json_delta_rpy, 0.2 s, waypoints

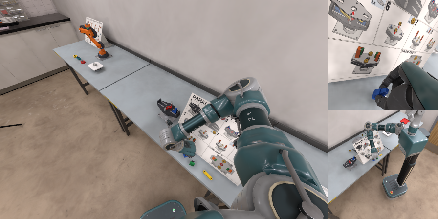R 332 -234 844, -1 2 -100, -25 -97 -2, 1, tips 15 36 124, 17 59 125, 7 44 65, -9 41 58, -21 40 52. Base. Camera 126 -32 1514, 60 -23 -76, -36 -93 0

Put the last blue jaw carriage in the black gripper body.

{"arm": {"position": {"x": 11.2, "y": -0.3, "z": 49.5}, "rotation": {"roll": -0.3, "pitch": -0.1, "yaw": 1.3}, "grip": 0.00, "thumb": {"thumb_x": 1.4, "thumb_y": 14.5, "thumb_z": -5.0}, "index": {"index_x": 1.6, "index_y": -15.0, "index_z": -5.5}, "middle": {"middle_x": 0.0, "middle_y": 0.0, "middle_z": -1.7}, "ring": {"ring_x": -1.0, "ring_y": 0.4, "ring_z": -1.3}, "little": {"little_x": 0.3, "little_y": 0.1, "little_z": -0.2}}, "base": {"forward": 0.2, "left": 0.0, "turn_left": 0.0}}
